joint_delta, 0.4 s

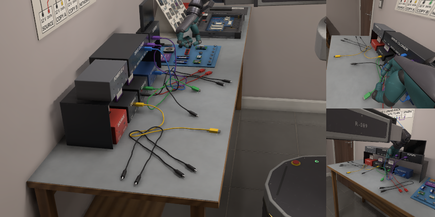R joints -12 87 97 39 -75 -40, 603 255 185, -33 20 -92, 60 80 -4, 7, tips 18 29 104, 18 66 105, 6 36 87, -9 31 78, -18 32 70. Torso joints 697. Base. Camera 2 1821 777, 38 -80 -46, -91 -41 -4

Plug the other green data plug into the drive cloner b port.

R505449535518432332501t500499500i500500500m500500500r500500499l500500500 B500500500
